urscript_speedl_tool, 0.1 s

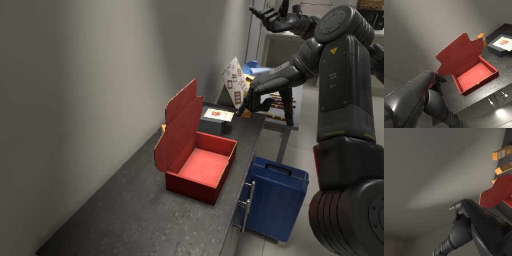R 240 70 853, -50 -73 -47, -86 50 14, 71, tips 15 -12 123, 15 105 124, 6 43 75, -10 40 66, -21 39 60. L 171 281 494, 0 100 0, 93 0 -36, 71, tips 15 12 123, 15 -104 124, 6 -44 75, -10 -40 66, -21 -39 59. Base. Camera 587, 1 54 84, 100 -2 0

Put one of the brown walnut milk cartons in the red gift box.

speedl(in_tool([0.091, -0.039, -0.044, 0.17, 1.67, 1.36]), a=5) # right
rq_move(64) # right
set_thumb([0.000, 0.000, 0.000]) # right
set_index([0.000, 0.000, 0.000]) # right
set_middle([0.000, 0.000, 0.000]) # right
set_ring([0.000, 0.000, 0.000]) # right
set_little([0.000, 0.000, 0.000]) # right
speedl(in_tool([0.000, 0.000, 0.000, 0.00, 0.00, 0.00]), a=5) # left
rq_move(66) # left
set_thumb([0.000, 0.000, 0.000]) # left
set_index([0.000, 0.000, 0.000]) # left
set_middle([0.000, 0.000, 0.000]) # left
set_ring([0.000, 0.000, 0.000]) # left
set_little([0.000, 0.000, 0.000]) # left
set_base([0.000, 0.000, 0.00])
